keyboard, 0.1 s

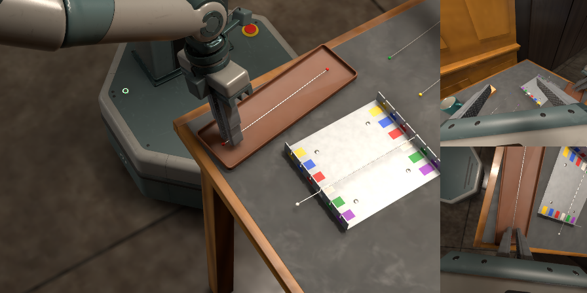R 6 1073 666, 19 96 -21, 62 -29 -73, 13. L 403 822 803, -5 46 -89, -100 -7 2, 128. Camera 1095, -1 86 51, 100 1 0

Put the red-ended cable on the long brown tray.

R> r1
